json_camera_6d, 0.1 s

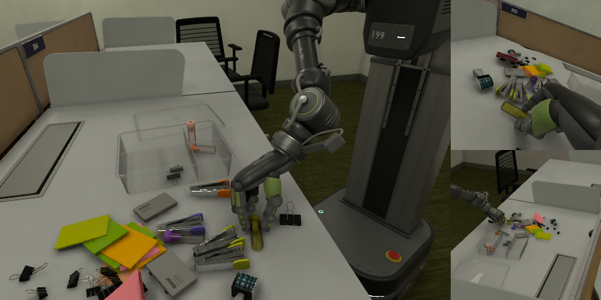R 49 123 519, 3 99 12, -100 3 -2, 9, tips 17 32 114, 19 65 112, 6 50 71, -12 46 63, -26 44 58. Camera 381, -3 -87 -49
{"arm": {"position": [0.049, 0.123, 0.519], "rotation": [0.025, 0.116, -0.993, -0.999, 0.034, -0.021], "gripper": 0.009, "thumb": [0.017, 0.032, 0.114], "index": [0.019, 0.065, 0.112], "middle": [0.006, 0.050, 0.071], "ring": [-0.012, 0.046, 0.063], "little": [-0.026, 0.044, 0.058]}}

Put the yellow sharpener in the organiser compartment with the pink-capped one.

{"arm": {"position": [0.049, 0.125, 0.520], "rotation": [0.025, 0.119, -0.993, -0.999, 0.031, -0.021], "gripper": 0.000, "thumb": [0.017, 0.040, 0.111], "index": [0.020, 0.059, 0.112], "middle": [0.006, 0.049, 0.069], "ring": [-0.012, 0.046, 0.062], "little": [-0.026, 0.044, 0.057]}}
